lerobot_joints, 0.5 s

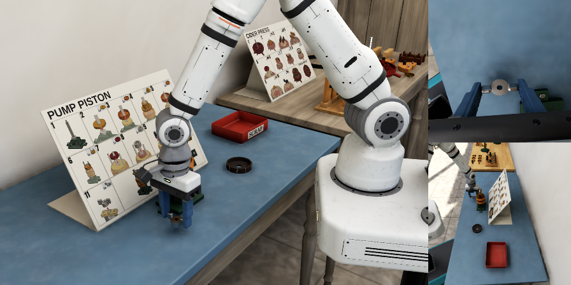R joints -19 33 120 1 27 136, 488 147 39, 0 1 -100, 89 -47 0, 55. Torso joints 490. Base. Camera 260 999 647, 15 -89 -43, -99 -17 0
{"j1.pos": -18.8, "j2.pos": 33.1, "j3.pos": 119.9, "j4.pos": 0.6, "j5.pos": 26.9, "j6.pos": 136.0, "grip.pos": 50, "t1.pos": 490.2, "forward.pos": 0.0, "left.pos": 0.0, "turn_left.pos": 0.0}

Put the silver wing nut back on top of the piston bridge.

{"j1.pos": -18.8, "j2.pos": 30.5, "j3.pos": 119.7, "j4.pos": 0.6, "j5.pos": 29.7, "j6.pos": 136.1, "grip.pos": 40, "t1.pos": 490.2, "forward.pos": 0.0, "left.pos": 0.0, "turn_left.pos": 0.0}
